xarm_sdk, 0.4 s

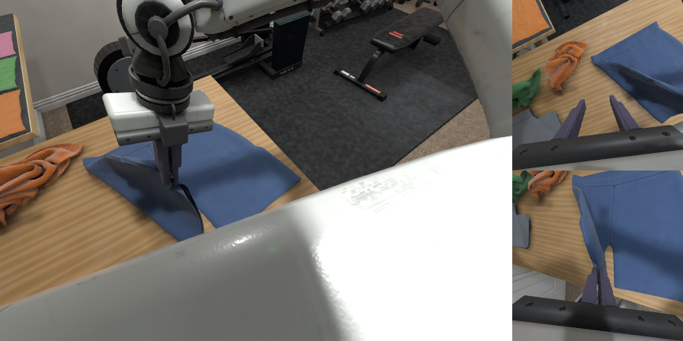R 356 76 999, -8 34 -94, 21 -92 -35, 4. L 440 376 1068, 17 -1 -99, -4 -100 0, 58. Base. Head -20 60. Camera 132 -22 1327, 47 -17 -87, -34 -94 0
right.set_servo_cartesian([355.8, 76.3, 999.5, -159.8, 0.0, 12.8])
right.set_gripper_position(30)
left.set_servo_cartesian([439.7, 376.1, 1068.3, -179.9, -9.9, -2.6])
left.set_gripper_position(385)
base.move(0.0, 0.0, 0.0)
head.move(-20.1, 60.3)

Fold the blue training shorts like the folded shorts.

right.set_servo_cartesian([349.2, 103.2, 1000.2, -160.0, 0.1, 17.3])
right.set_gripper_position(42)
left.set_servo_cartesian([438.1, 377.1, 1068.1, -180.0, -9.9, -2.6])
base.move(0.0, 0.0, -4.1)
